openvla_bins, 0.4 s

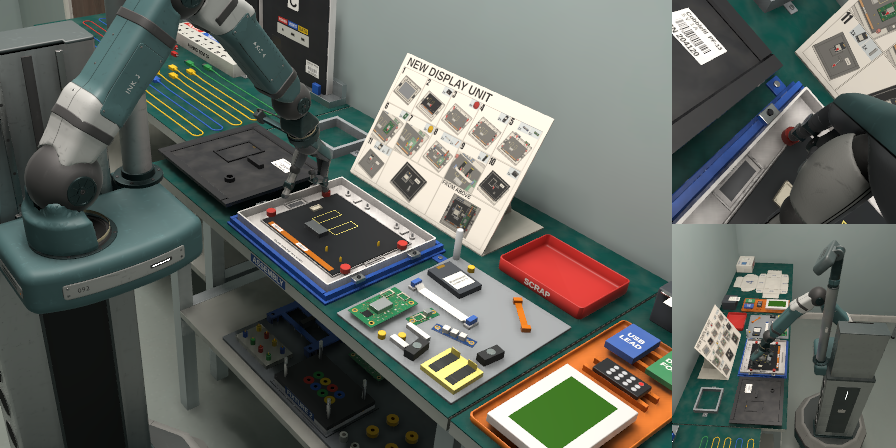R -63 -71 1705, -22 90 37, 68 -13 72, 72, tips 15 -12 123, 15 107 123, 6 44 74. Base. Camera 900, 4 -85 -53

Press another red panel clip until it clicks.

158 123 92 136 150 129 188 128 128 128 128 128 128 128 128 128 128 128 128
